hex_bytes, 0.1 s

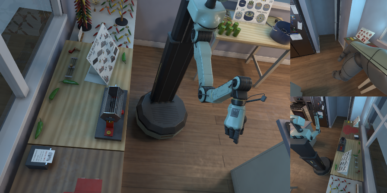R 594 871 419, 42 85 -32, -60 -1 -80, 27, tips 19 24 149, 20 88 150, 8 52 90, -14 48 80. Base. Camera 1352, 12 81 57, 99 -15 0

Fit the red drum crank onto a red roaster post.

800800800800800800C598008008008008008008008008008008008007F8800800
